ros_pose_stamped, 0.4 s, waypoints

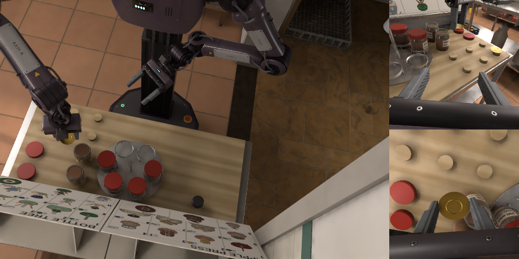R 461 -214 992, 0 0 -100, -30 95 0, 50. L 251 -26 1011, 72 -61 -34, -65 -76 0, 79. Base. Camera 948 139 2227, -44 4 -90, -16 98 13
right_pose: {position: {x: 0.4607, y: -0.2140, z: 0.9922}, orientation: {x: 0.153, y: -0.988, z: 0.000, w: 0.002}}
right_gripper: {position: 0.0497}
left_pose: {position: {x: 0.2513, y: -0.0255, z: 1.0106}, orientation: {x: 0.769, y: -0.281, z: 0.539, w: 0.199}}
left_gripper: {position: 0.0788}
base: {forward: 0.0000, left: 0.0000, turn_left: 0.000}

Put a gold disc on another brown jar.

right_pose: {position: {x: 0.4829, y: -0.1562, z: 0.9953}, orientation: {x: 0.335, y: -0.942, z: -0.001, w: 0.000}}
right_gripper: {position: 0.0361}
left_pose: {position: {x: 0.2514, y: -0.0246, z: 1.0106}, orientation: {x: 0.769, y: -0.281, z: 0.539, w: 0.200}}
